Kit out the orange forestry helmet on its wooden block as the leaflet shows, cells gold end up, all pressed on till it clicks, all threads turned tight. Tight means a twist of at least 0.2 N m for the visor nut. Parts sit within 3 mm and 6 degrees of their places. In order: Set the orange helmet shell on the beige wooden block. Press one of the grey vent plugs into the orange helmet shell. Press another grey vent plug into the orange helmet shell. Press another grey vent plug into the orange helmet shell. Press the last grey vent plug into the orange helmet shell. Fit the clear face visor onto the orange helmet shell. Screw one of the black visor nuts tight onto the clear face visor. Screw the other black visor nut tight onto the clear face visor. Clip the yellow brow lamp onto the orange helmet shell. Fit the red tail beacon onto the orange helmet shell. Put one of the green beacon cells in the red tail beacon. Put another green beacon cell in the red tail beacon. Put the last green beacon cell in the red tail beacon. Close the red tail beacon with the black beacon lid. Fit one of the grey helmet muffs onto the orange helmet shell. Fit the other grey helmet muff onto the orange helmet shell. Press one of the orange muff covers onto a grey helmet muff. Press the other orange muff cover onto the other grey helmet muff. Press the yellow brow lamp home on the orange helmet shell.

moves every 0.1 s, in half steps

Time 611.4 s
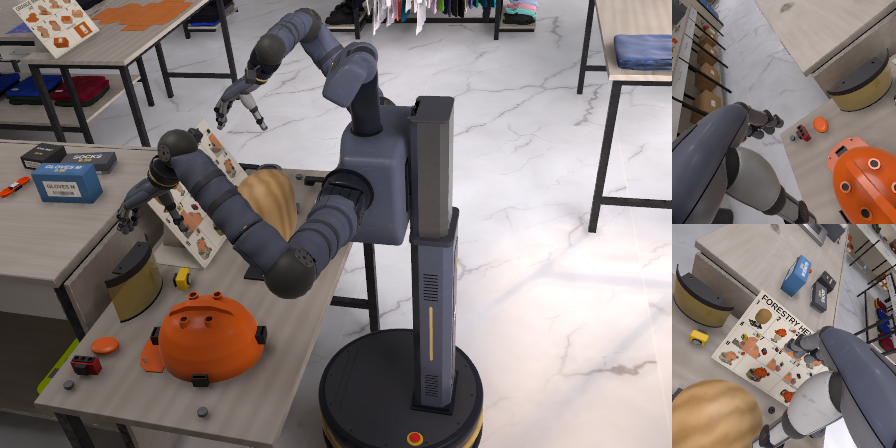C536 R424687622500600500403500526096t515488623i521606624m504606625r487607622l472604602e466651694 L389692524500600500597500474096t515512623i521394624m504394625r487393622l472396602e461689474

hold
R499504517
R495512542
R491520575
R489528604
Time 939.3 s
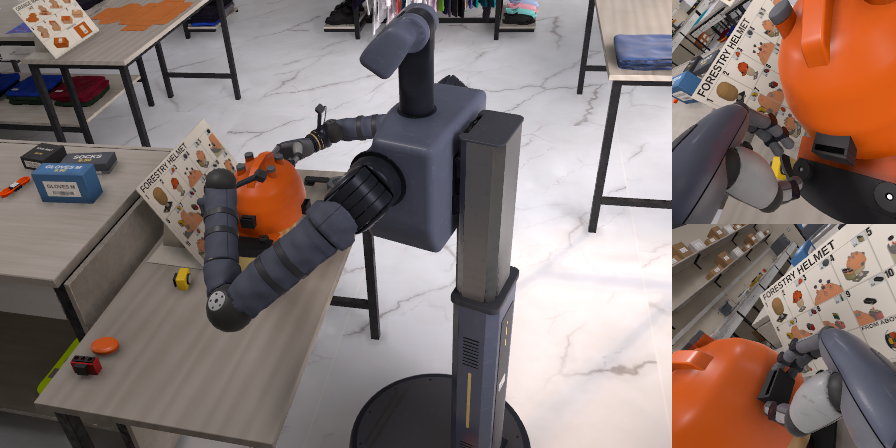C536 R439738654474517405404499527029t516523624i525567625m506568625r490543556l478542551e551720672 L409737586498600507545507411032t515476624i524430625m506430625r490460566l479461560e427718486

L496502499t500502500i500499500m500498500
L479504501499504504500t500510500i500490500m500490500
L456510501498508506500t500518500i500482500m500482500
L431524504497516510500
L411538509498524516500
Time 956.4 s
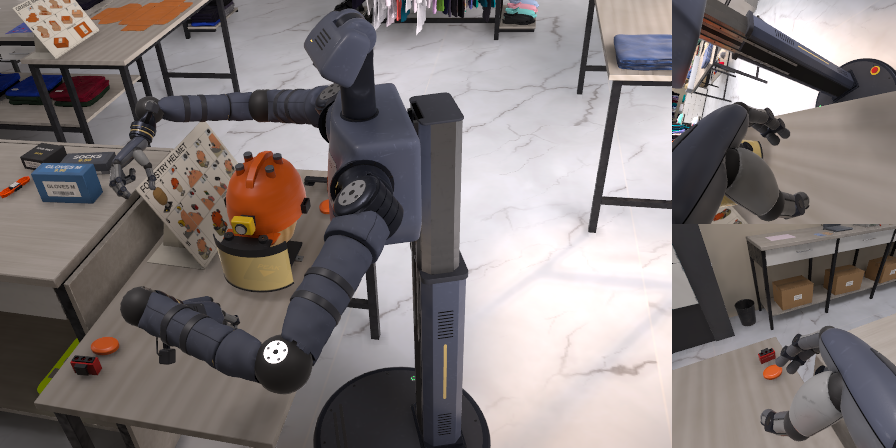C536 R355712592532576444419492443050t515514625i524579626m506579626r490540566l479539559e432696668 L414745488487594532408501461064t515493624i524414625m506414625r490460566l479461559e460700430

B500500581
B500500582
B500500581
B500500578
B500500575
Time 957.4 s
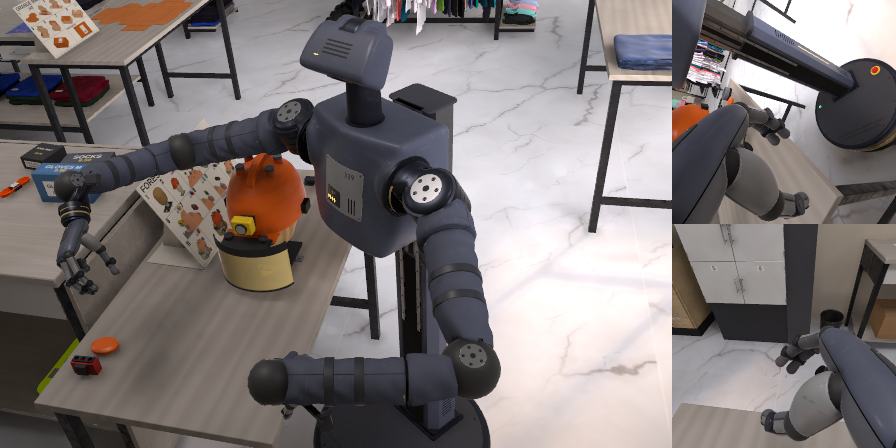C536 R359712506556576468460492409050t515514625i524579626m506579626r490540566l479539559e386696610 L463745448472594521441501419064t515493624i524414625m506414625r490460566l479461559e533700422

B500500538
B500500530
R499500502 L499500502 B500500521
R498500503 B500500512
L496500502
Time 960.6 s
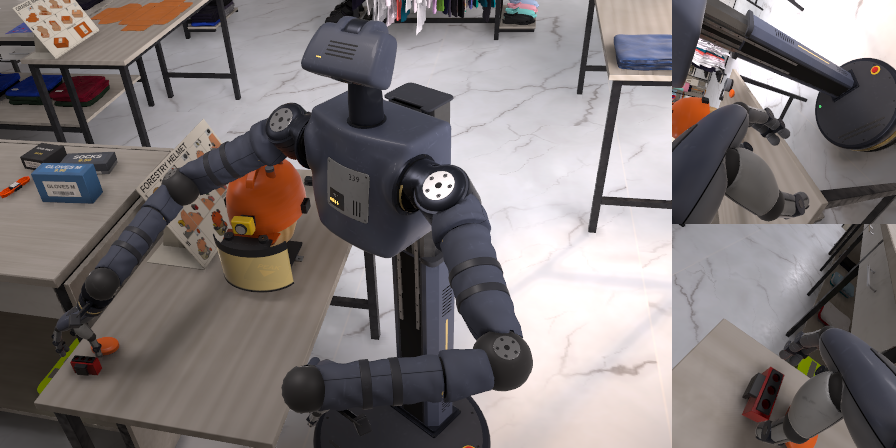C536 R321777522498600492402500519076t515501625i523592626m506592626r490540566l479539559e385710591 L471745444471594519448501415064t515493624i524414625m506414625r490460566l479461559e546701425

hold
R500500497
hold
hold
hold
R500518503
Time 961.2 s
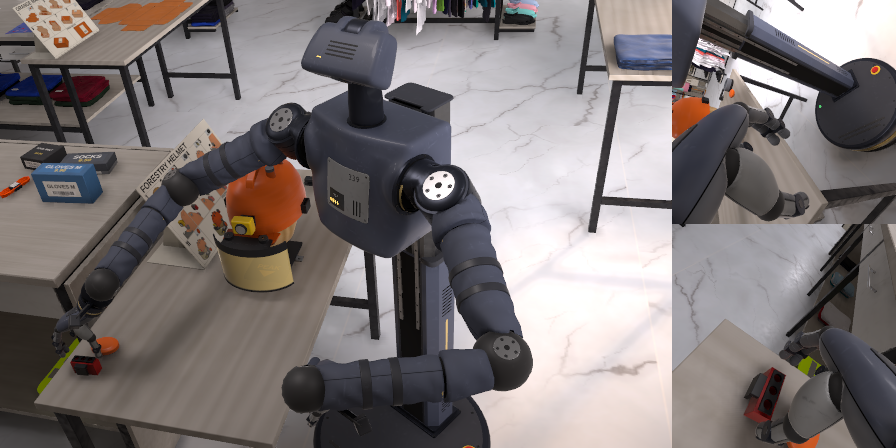C536 R321777522498600492402500519076t515501625i523592626m506592626r490540566l479539559e385710590 L472745444471594519448501415064t515493624i524414625m506414625r490460566l479461559e546701425

R498536503500502500500
R498542503
R497534500
R500520500
R502508501
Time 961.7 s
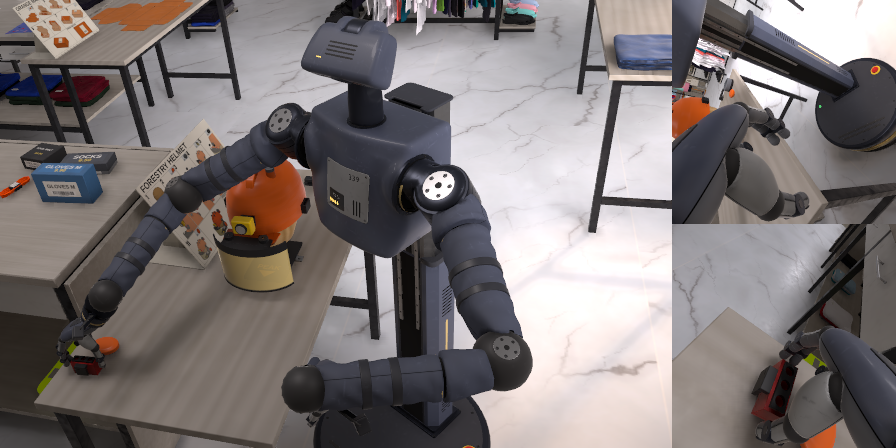C536 R321786522498600492402500520076t515501625i523592626m506592626r490540566l479539559e387713587 L471745444471594519448501415064t515493624i524414625m506414625r490460566l479461559e546701425

hold
Rt500503500i500498500m500496500
Rt500504500i500497500m500495500
hold
Rt500504500i500497500m500495500
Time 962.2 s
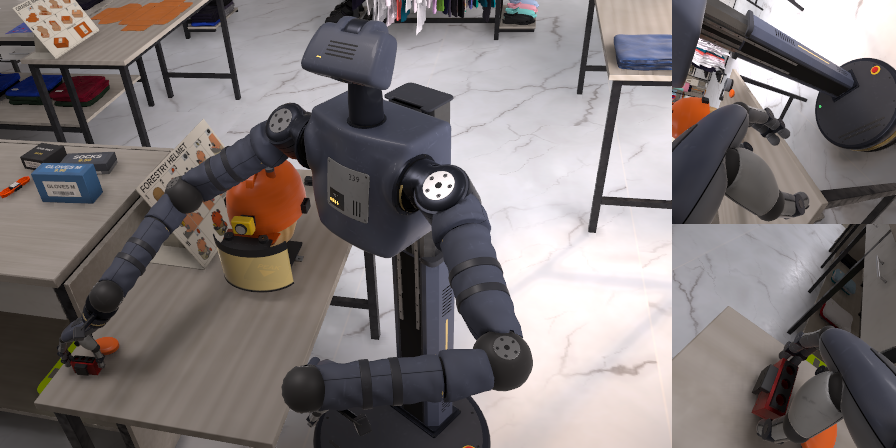C536 R321786522498600492402500520069t515504625i523590626m506588626r490540566l479539559e387714587 L471745444471594519448501415064t515493624i524414625m506414625r490460566l479461559e546701425

Rt500504500i500497500m500495500
Ri501497500m500495500
Rt500503500i501497500m500495500
Rt500504500i500497500m500495500
Rt499499500i500496500m500500499
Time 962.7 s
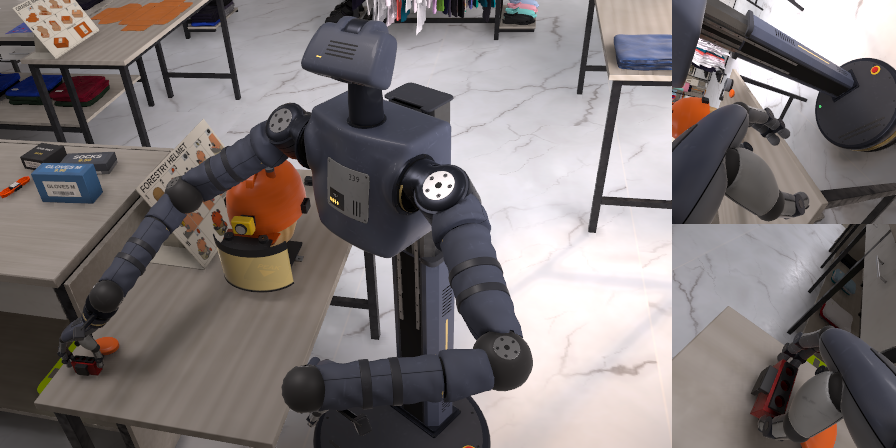C536 R321786522498600492402500520061t516508625i524585626m506582626r490540566l479539559e387714587 L472745444471594519448501415064t515493624i524414625m506414625r490460566l479461559e546701425

Ri500496500
Ri500496500
Ri500496500
Rt501508500m500497500r500500499
Rt502527497i499489498m500488498r500500497l500501498
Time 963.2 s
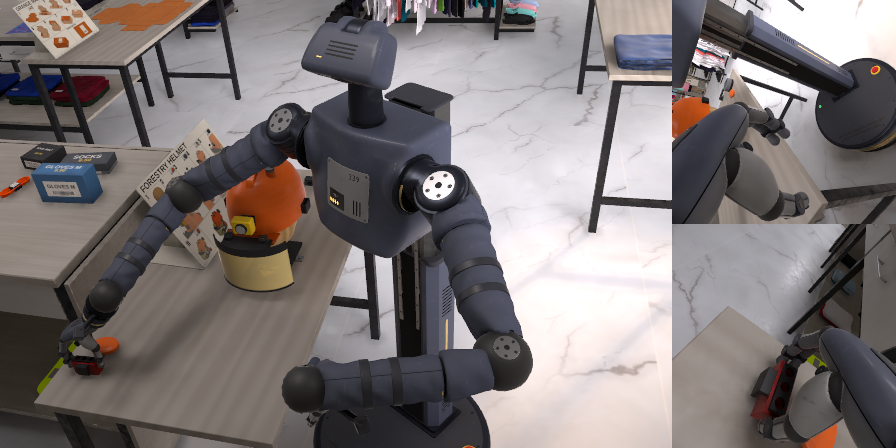C536 R321786522498600492402500520060t515507625i524581626m506582625r490540566l479539559e387714587 L472745444471594519448501415064t515493624i524414625m506414625r490460566l479461559e546701425

Rt503543490i498481496m500480495l501500497
Rt504547487i498477495m500478494r500500497l501500497
Rt504548486i498474495m499476493r500500497l501500497
Rm499475493r500500497
Rt504547485i497474494r500500497l500500498
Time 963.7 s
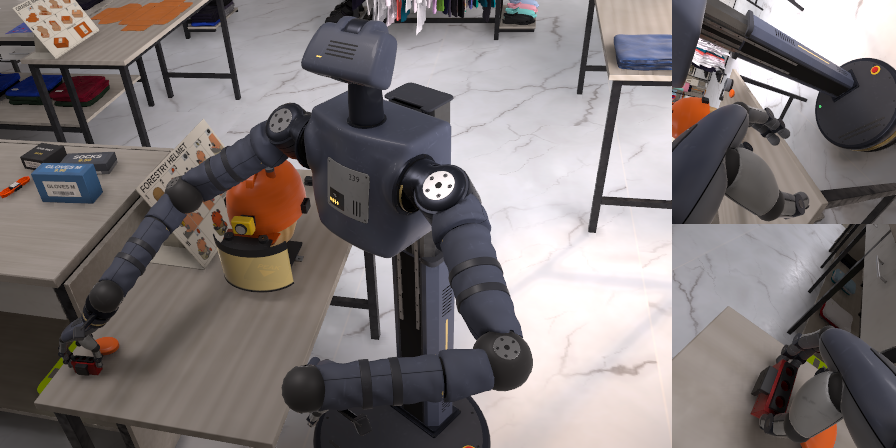C536 R321786522498600492402500520055t515510625i524580625m506581625r490540561l479539555e387714587 L472745444471594519448501415064t515493624i524414625m506414625r490460566l479461559e546701425

Rr500500497l500500498
hold
R500496500r500501498l500501498 L502500497500498500500
R500476500 L510506477501492498500
R500450500 L521514451500482497500
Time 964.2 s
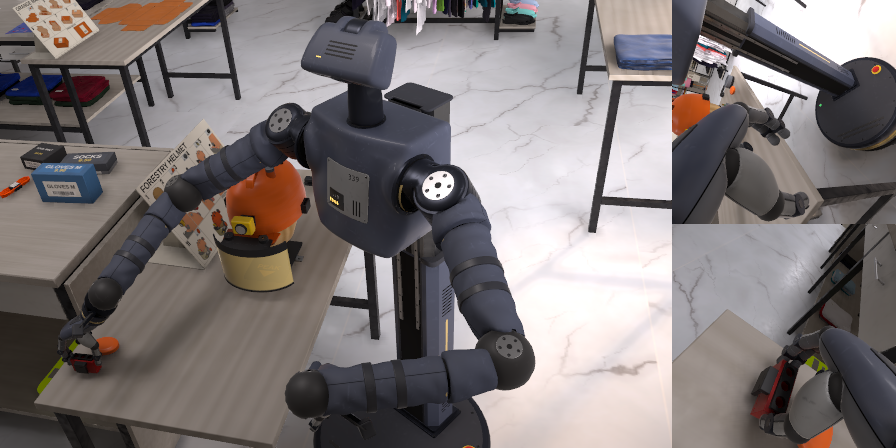C536 R321783522498600492402500520055t515510624i523580625m506580625r490540558l479540552e386713588 L473746441471594518452502412064t515493624i524414625m506414625r490460566l479461559e547700425

R500420500m500476493r500501499l500501499 L534522422501466493500
R500396500e483456525 L544528400500450490500
R500382500e481448523 L546528394503440490500
R500382500r499501499l500501499 L544528397504436488500
R500382500 L541526400504436488500
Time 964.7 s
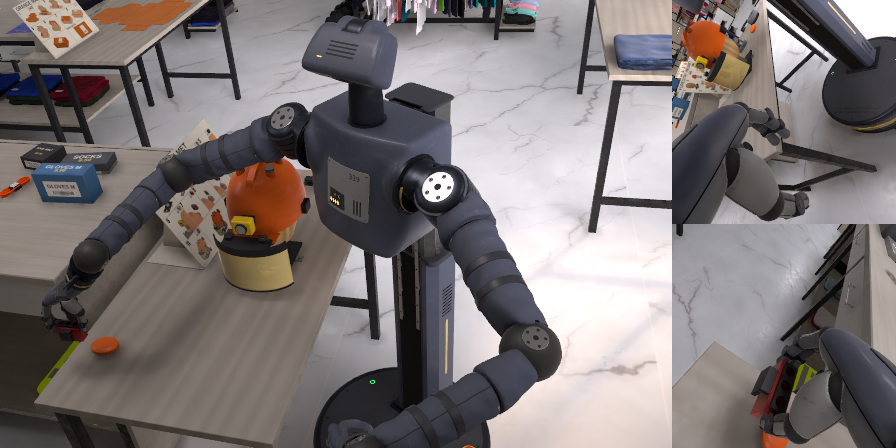C536 R321757522498600492402499520055t515510624i523580625m506580625r490541557l478541551e382702594 L483752416474596508495507400064t515493624i524414625m506414625r490460566l479461559e557698426

R498382499 L541526400505436491500
R499384502r500502499 L542528396506438492500e507496501
R500388500 L544530394506444492500
R500412500e491462495 L535524411505458494500
R498440499 L524516437502474497500
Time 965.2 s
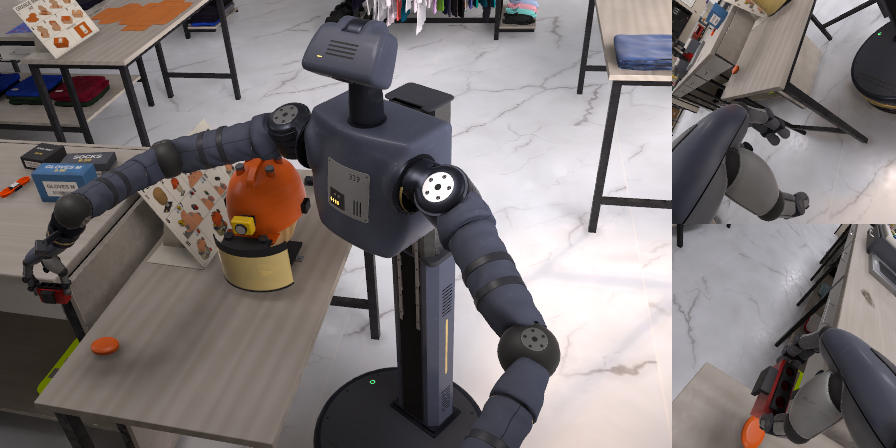C536 R321726522498600492402500520055t515510624i523580625m506580625r490543556l478542551e379692595 L495760387479598502549512413064t515493624i524414625m506414625r490460566l479461559e557699426

R499470502 L511508468
R499490502 L502502491498498499500
hold
hold
hold
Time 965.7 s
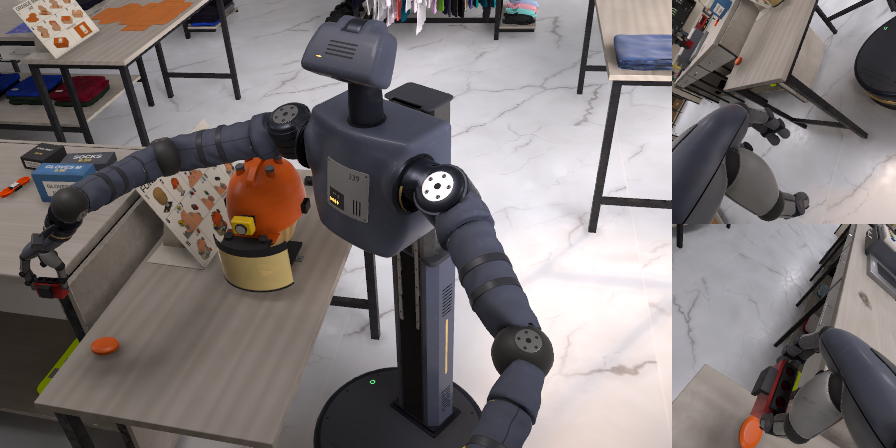C536 R321723522498600492402500520055t515510624i523580625m506580625r490543556l478542551e379690594 L496761385480598501551511415064t515493624i524414625m506414625r490460566l479461559e554699426

B493500500
B482500500
B470500500
B459500500
B449500500
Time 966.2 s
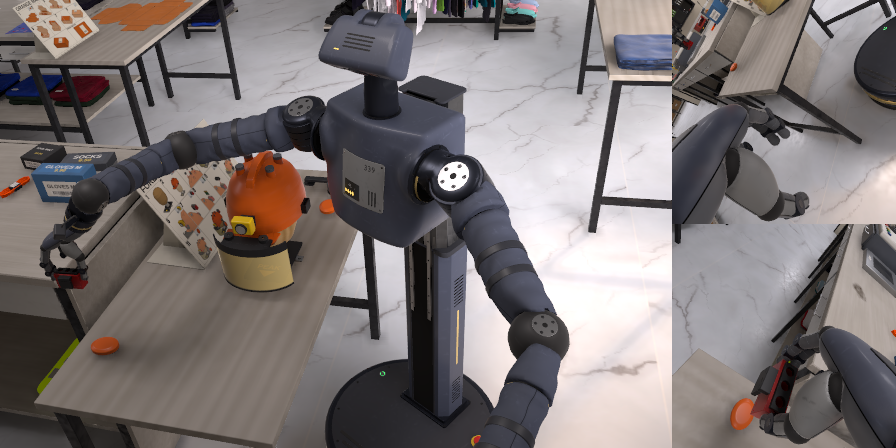C536 R331724532498600492402500520055t515510624i523580625m506580625r490543556l478542551e388690602 L507761395480598501551511415064t515493624i524414625m506414625r490460566l479461559e563699434

B442500500
B438500500
B436500500
B437500500
B441500499
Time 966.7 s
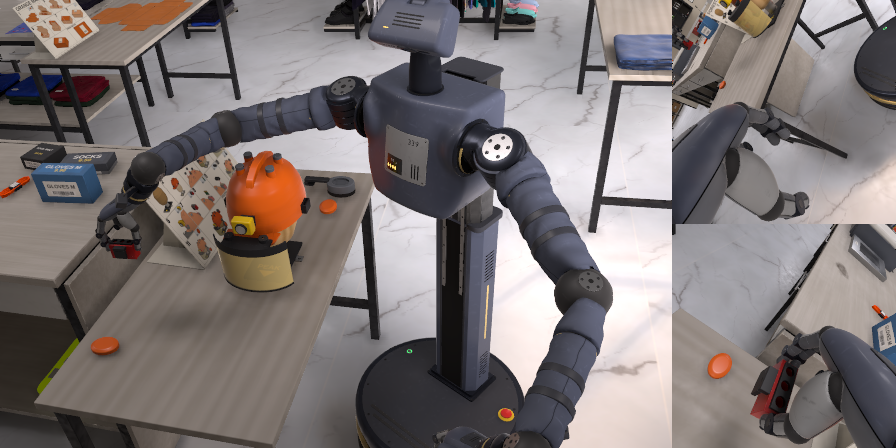C536 R356723555498600492402500520055t515510624i523580625m506580625r490543556l478542551e412690625 L532761418480598500551511415064t515493624i524414625m506414625r490460566l479461559e588699457

B447500499
B455500500
B466500500
B478500500
B490500499
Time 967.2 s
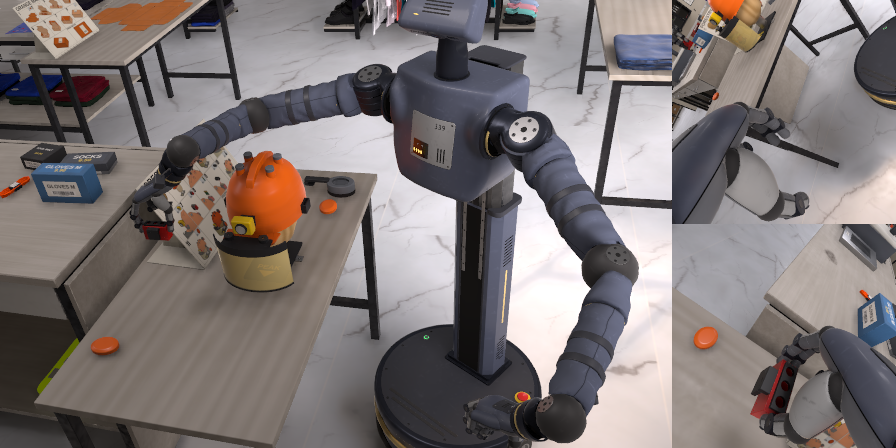C536 R371723569498600492402500520055t515510624i523580625m506580625r490543556l478542551e428690640 L546760431479598500551511414064t515493624i524414625m506414625r490460566l479461559e604699471

B498500496
B501500488
B501500478
R501498506 B500500469
Rt503548485m499476492 L499496504 B500500460
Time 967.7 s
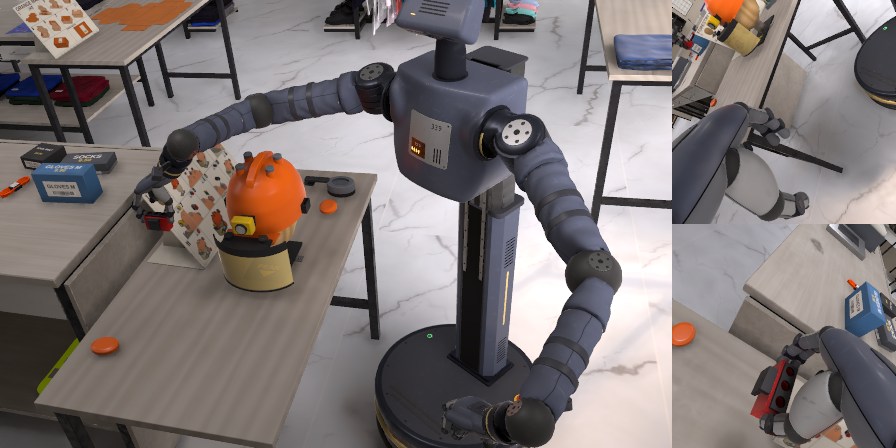C536 R368724579498600492403500526055t515510624i523580625m506580625r490543556l478542551e431690648 L535761432480598502546511412064t515493624i524414625m506414625r490460566l479461559e596699469

B500500452
R499500502i499475495 L496500499 B500500445
B500500438
R500500503 L499500502 B500500432
B500500428
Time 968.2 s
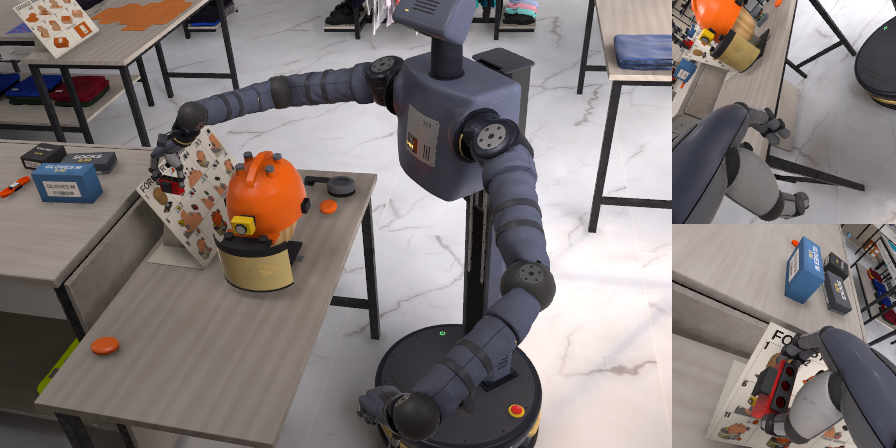C536 R369724627496600493413500549055t514510624i525580625m506580625r490543556l478542551e444690675 L494761443481598507523511403064t515493624i524414625m506414625r490460566l479461559e566699465

B500500424
B500500421
R502500501 B500500419
B500500419
B500500419
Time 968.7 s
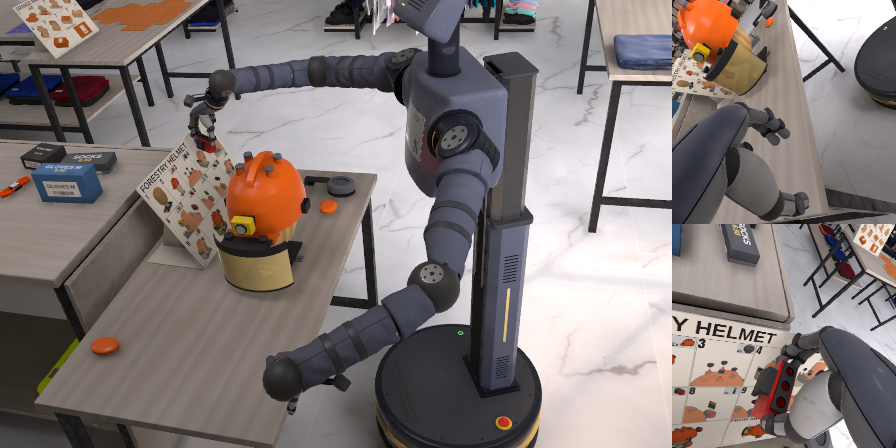C536 R385724684494600494431500572055t514510624i525580625m506580625r490543556l478542551e471690707 L450761470484598512493511401064t515493624i524414625m506414625r490460566l479461559e525699469

R500498500 B500500421
B500500423
B500500427
B500500432
Rt505548485i497475495 B500500438
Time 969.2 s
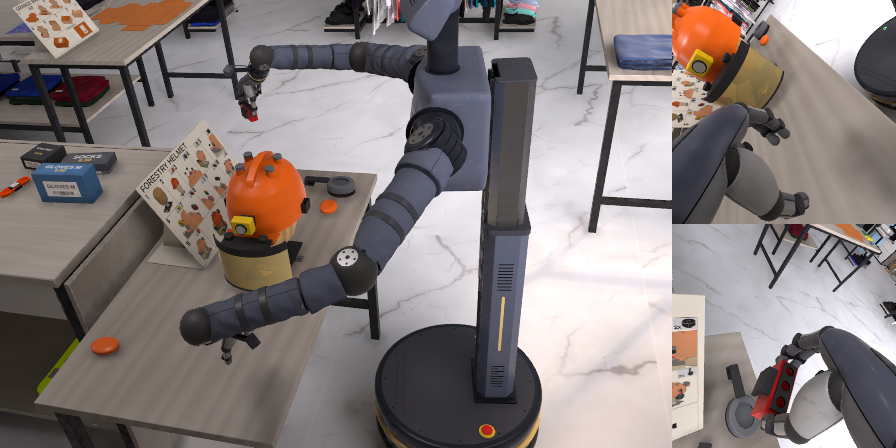C536 R414724729493600496454500589055t514510624i525580625m506580625r490543556l478542551e504690727 L418761506488598516466511407064t515493624i524414625m506414625r490460566l479461559e490699484

B500500444
R500498497 B500500452
L501500498 B500500460
B500500469
R500500497 L501500496 B500500477
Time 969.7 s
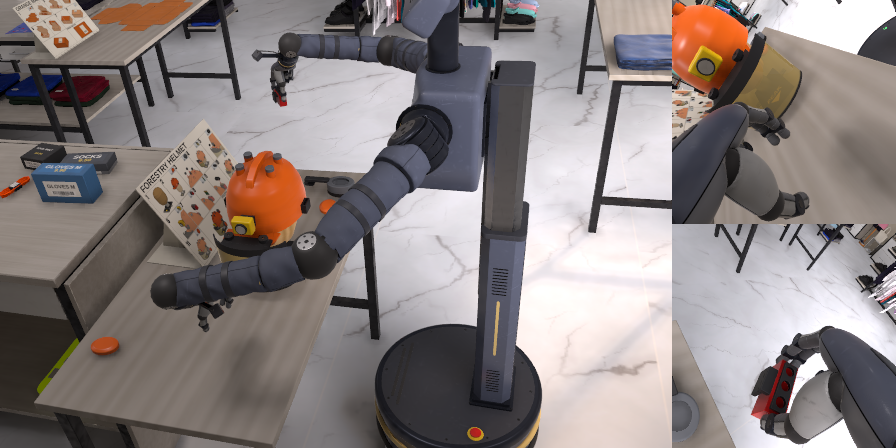C536 R436723750492600497468500595055t514510624i524580625m506580625r490543556l478542551e527690735 L405761529490598518452511413064t515493624i524414625m506414625r490460566l479461559e471699498

B500500487
R497500498 L501500496
R497498498
Rt506548485
hold
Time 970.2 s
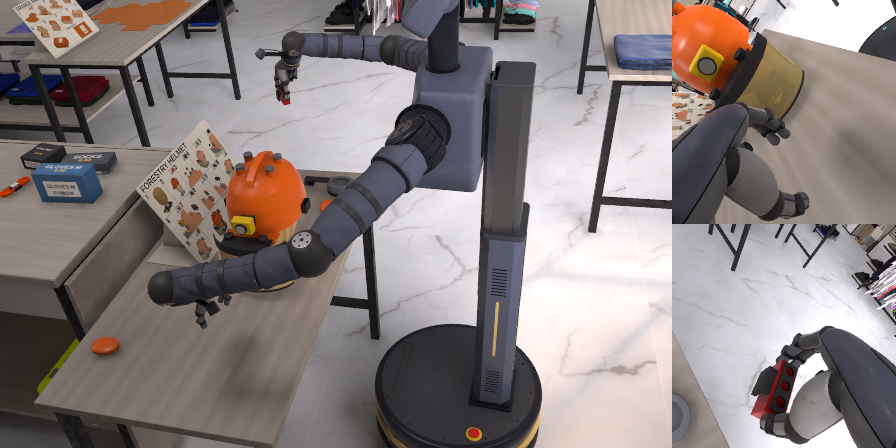C536 R438723751492600498470500595055t515510624i524580625m506580625r490543556l478542551e529690736 L404761531491598518450511414064t515493624i524414625m506414625r490460566l479461559e468699500

hold
R499502476500496500500 L505480517498488496500t500501500i500499500m500499500
R498502445500490500500 L508460535498474493500t500502500i500498500m500498500
R497502411500478497500 L512446546497458490500
R497502388500470497500 L513440551498444486500
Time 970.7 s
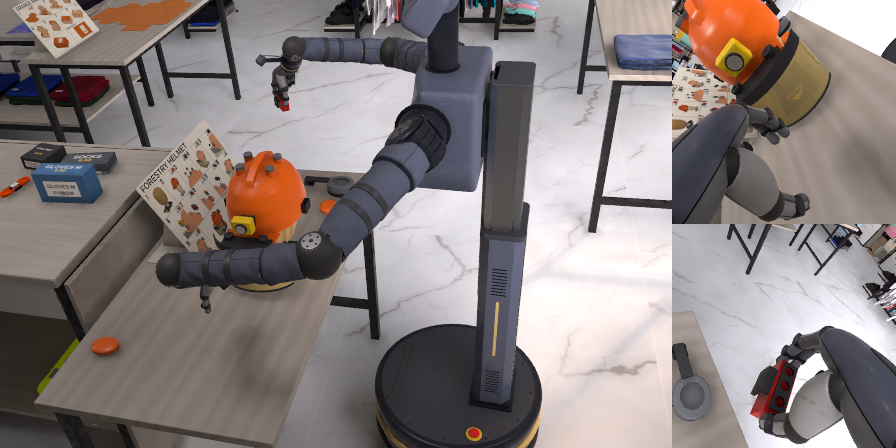C536 R437724737493600497459500591055t516510625i524580625m506580625r490543556l478542551e529691735 L406752539493599514473511404067t515494624i524412625m506412625r490460566l479461559e473696494

R496504377498464496500e488506493 L513440551499440482500
R497504375497458495500e483502492 L513444548503440480500
R497500375497454498500 L511448544503440480500
R501498373497452498500 L510452542505440478500
R505496376498452499500 L510454542505440478500
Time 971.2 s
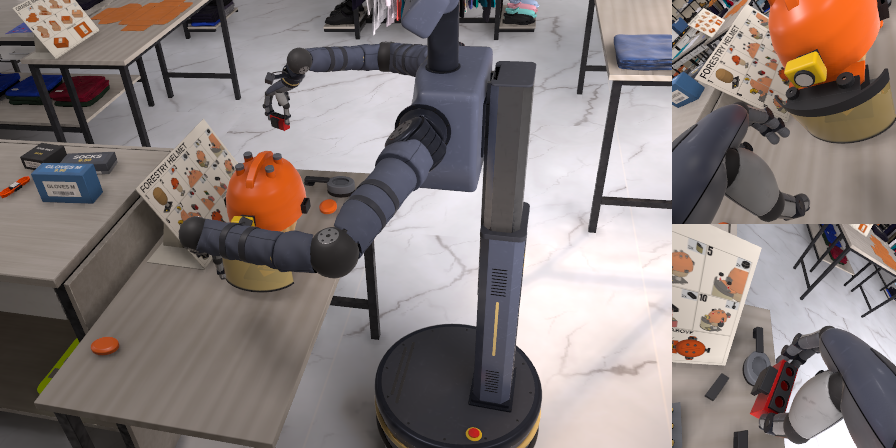C536 R437724703498600494426503567055t516510625i524580625m506580625r490543556l478542551e524694732 L409738551505599514531512406068t515495624i524412625m506412625r490460566l479461559e481689486

R506496374499452502500 L510456542506440477500
R507496375498456503500e471504482 L512458543507440478500
R512496376499458504500 L515462545506440479500
R513494378499462504500 L516462551506440479500
R512498382500468503500 L519462556506440479500
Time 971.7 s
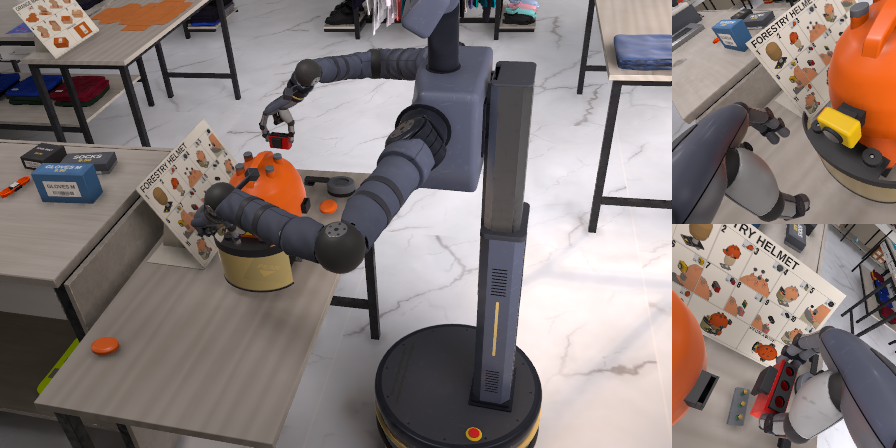C536 R439723669497600493406500533055t516510625i524580625m506580625r490543556l478542551e515696726 L414727564513596525578505438068t515495624i524412625m506412625r490460566l479461559e485684483

R509508415499480502500 L522468566508440481500
R506516451500490500500 L524476570510442485500
R503514480t503548485 L520500562507456491500e478506515
L513524544507474495500
R500500500497500500500 L508524522504488498500
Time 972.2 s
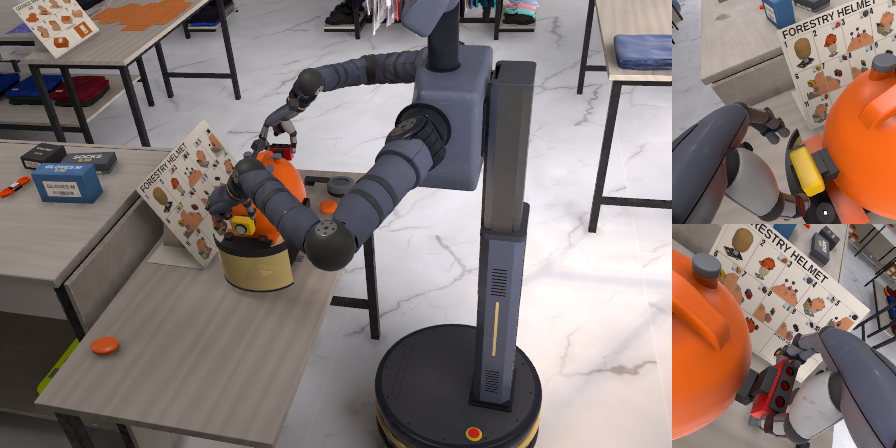C536 R441726659498600493403500526055t515510625i524580625m506580625r490543556l478542550e509698721 L418726580511593536596500472068t515495624i524412625m506412625r490460566l479461559e480685486

L503510505
hold
L500500500
hold
hold
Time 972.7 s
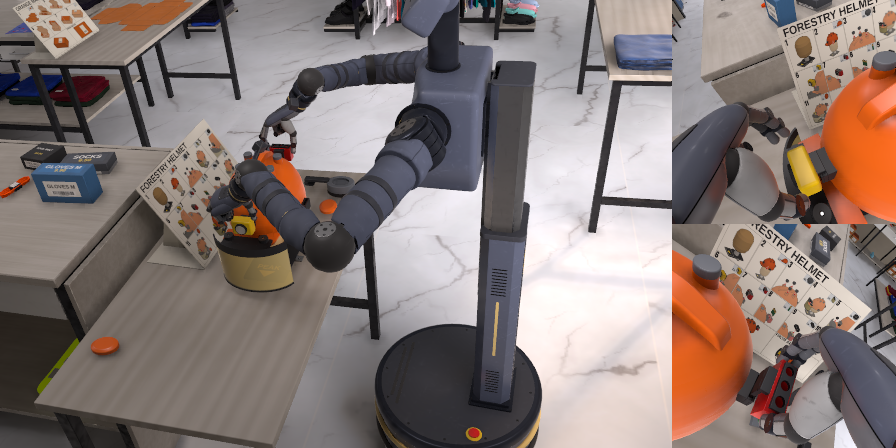C536 R440726659498600492403500526055t515510624i524580625m506580625r490543556l478542550e510698721 L419727580510593536596500473068t515495624i524412625m506412625r490460566l479461559e480686486

R500498503
hold
hold
R502500501
hold
hold
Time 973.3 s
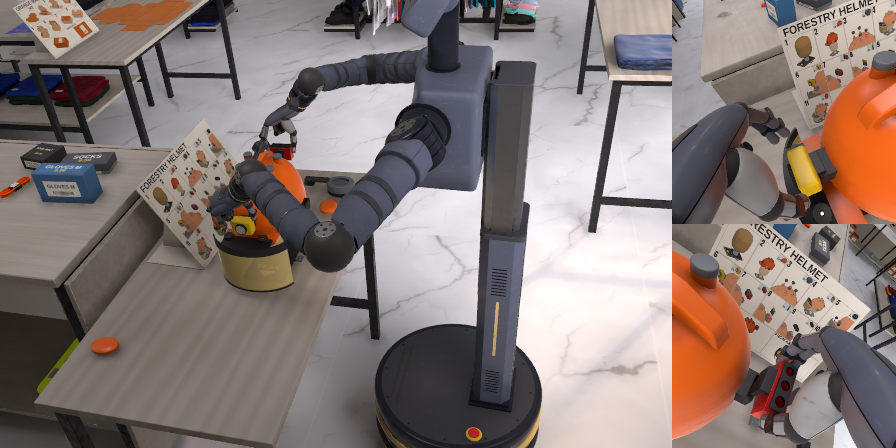C536 R441726659498600492403500526055t515510624i524580625m506580625r490543556l478542550e510698722 L419727580511593536596500473068t515495624i524412625m506412625r490460566l479461559e480686486

L503518505498498499500
L506534512
L506538515
L504534514
L504520508
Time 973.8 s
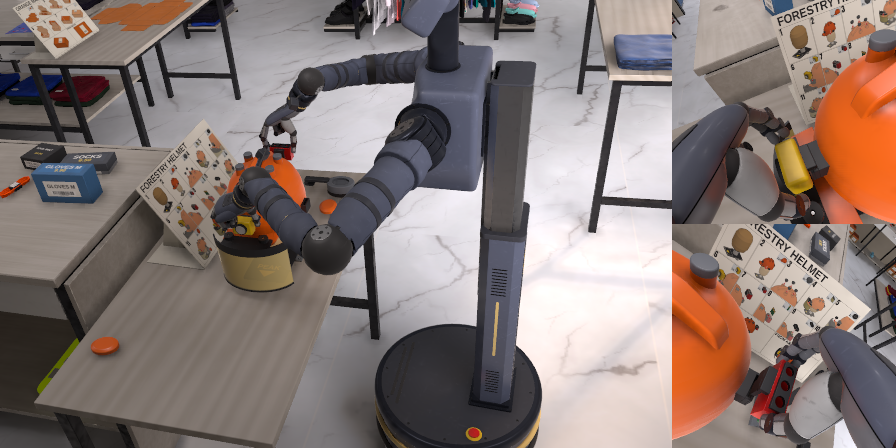C536 R441726659498600492403500526055t515510624i524580625m506580625r490543556l478542550e510698722 L419733582511593535596499473068t515495624i524412625m506412625r490460566l479461559e478689488

hold
hold
Lt500494500i500504500m500504500
Lt500493500i500505500m500505500
Li500505500m500505500
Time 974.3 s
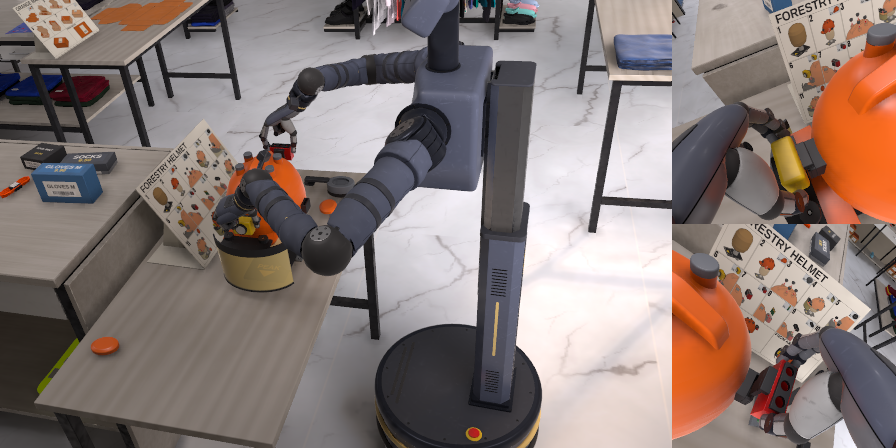C536 R441726659498600492403500526055t515510624i524580625m506580625r490543556l478542550e510698722 L420735583511593536596499473059t515489624i524416625m506416625r490460566l479461559e478689488

Lt500495500i500505500m500505500
Lt500495500i500505500m500505500
Li500505500m500505500
Lt500501500i501500500m500501500
L500500500t501483498i499508499m500507498r500499499l500499499
Lt503465492i499516498m500515496r500500497l501500498
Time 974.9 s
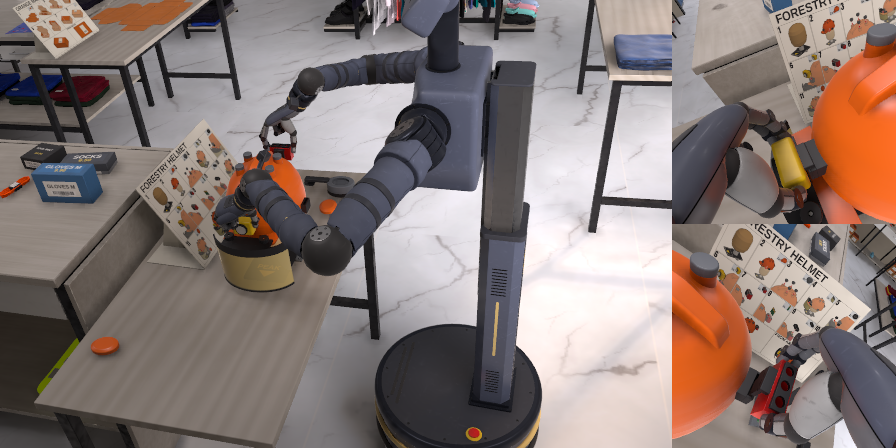C536 R441726659498600492403500526055t515510624i524580625m506580625r490543556l478542550e510698722 L420735583511593535596499473051t515486624i524421625m506421625r490460565l479461559e478689488

Lt504454484i498523495m499522493l501500497
Lr500500497l501500497
Lt505454483i498525494m499524492r500500497
Lt505455483r500500497l500500498
Lr500500497l500500498
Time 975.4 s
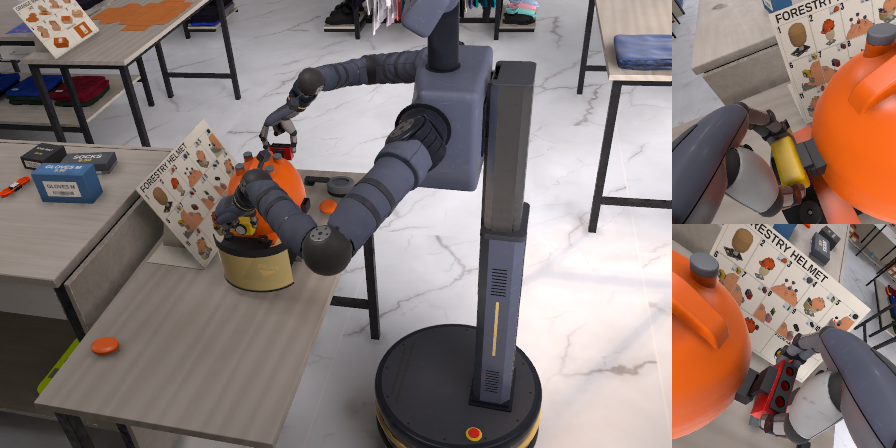C536 R441726659498600492403500526055t515510624i524580625m506580625r490543556l478542550e510698722 L420735583511593535596499473048t515483624i524421625m506421625r490460560l479461554e478689488

hold
R500500500503500500500 Lr500499497l500499498
R498508499506500499500
R498514496507500498500
R500512497 Lr500499499l500499499
R500506500
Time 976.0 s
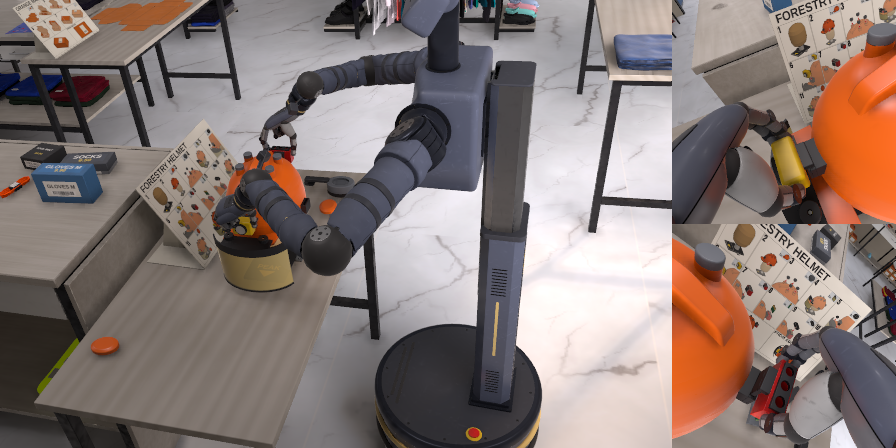C536 R440728659499600496403500526055t515510624i524580625m506580625r490543556l478542550e509699720 L420735583511593536596499473048t515483624i524421625m506421625r490459557l479460552e478689488

R500508500
R500514500 Lr499499499l500499499
R500512500
hold
hold
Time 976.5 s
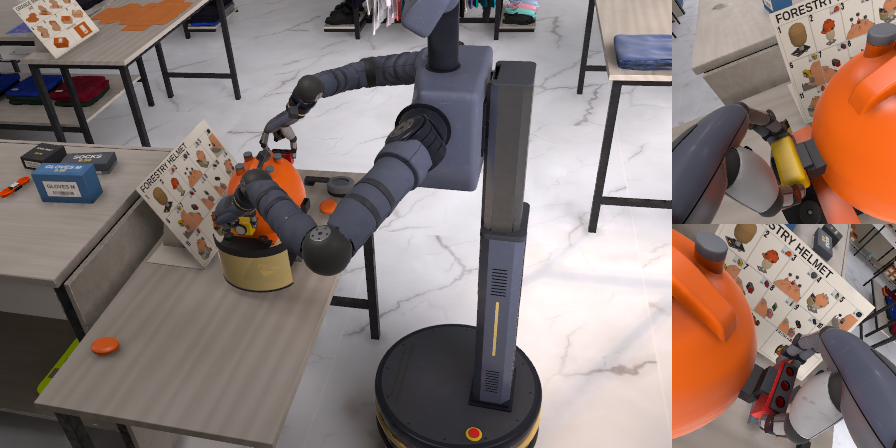C536 R440730659499600496403500526055t515510624i524580626m506580625r490543556l478542550e509700720 L420735583511593535596499473048t515483624i524421625m506421625r490458556l478458551e478689488

hold
R502512501
R502526501 L500502500
R502532501 L500508500
R500530503e506508502 L502514501
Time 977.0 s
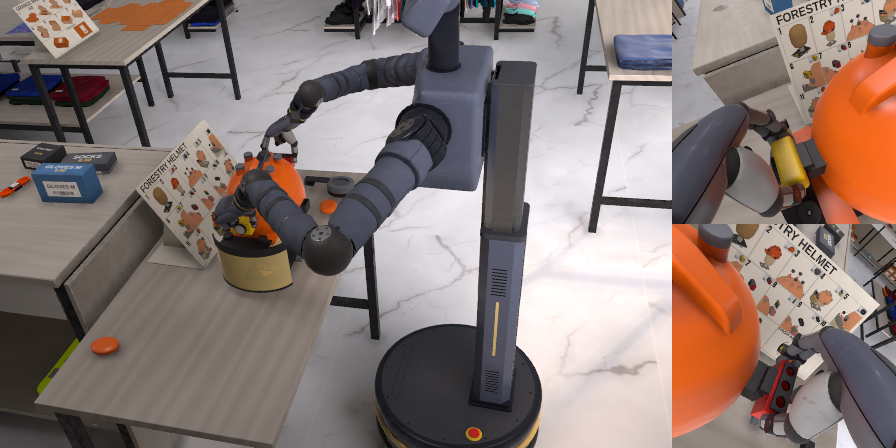C536 R440734659498600495403499526055t515510624i524580625m506580625r490543556l478542550e510702720 L420735582510593536596500473047t515483624i524421625m506421625r490458556l478458551e478689488

R500536503e506508502 L502524501
R500538503 L500532503
R499536504
R499532504 L500532503
R499518504 L501526506
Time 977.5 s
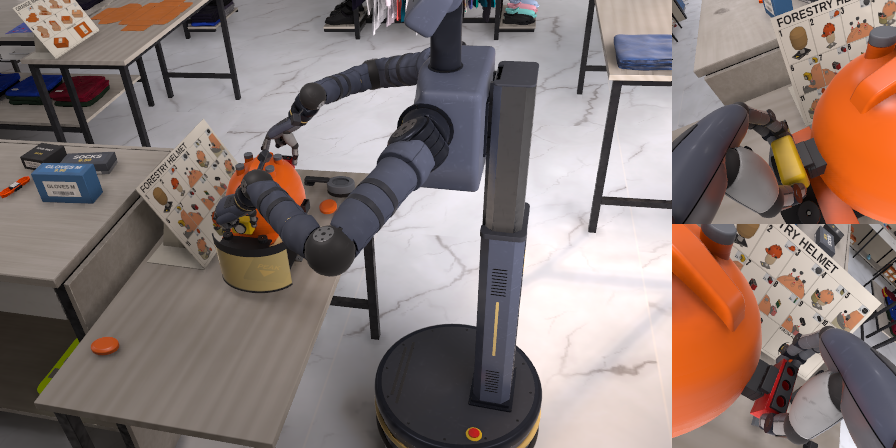C536 R440735659497600495403498526055t516510624i524580625m506580625r490543556l478542550e511702721 L420734582509593536596501473047t516483624i525421625m506421625r490458556l478458551e478689488

R499502504 L501516506
R499488502 L502510504
R499480502 L500504503
R500484500
L502498501
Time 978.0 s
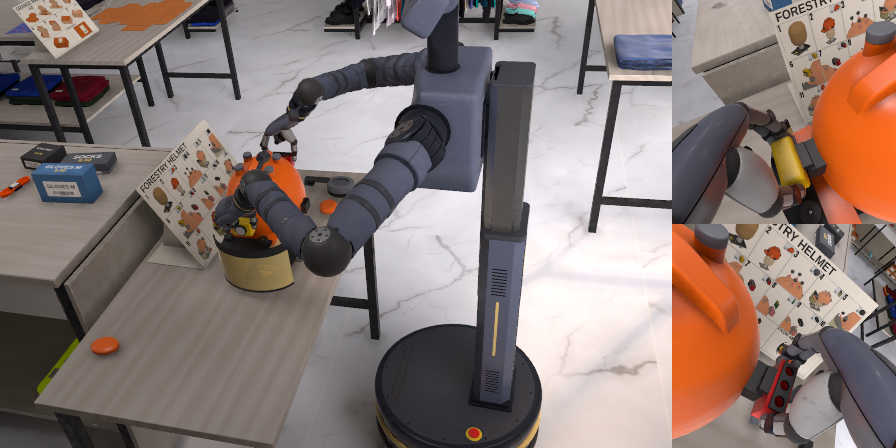C536 R440732659499600496403500526055t516510624i524580626m506580625r490543556l478542550e510701720 L420736582511593535596499473048t515483624i524421625m506421625r490458556l478458551e478690488

hold
hold
R502502501
R502508501t502537492i498481497m500482496
R502506501t501513499i499493499m500494499
Rt500499500i500501500m500501500
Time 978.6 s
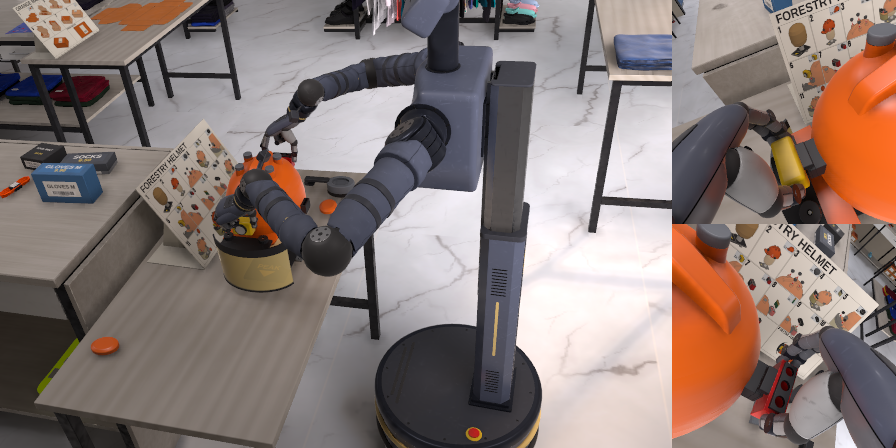C536 R440733659499600496403500526056t515509624i524581626m506581625r490543556l478542550e510701720 L420735583511593536596499474048t515483624i524421625m506421625r490458556l478458551e478689488

Rt500498500i500502500m500502500
Rt500498500i500503500m500503500
Rt500497500i500504500m500504500
Rt500491499i500510500m500511500r500498504l500498504
Rt500495500i500507500m500507500r500499503l500499503
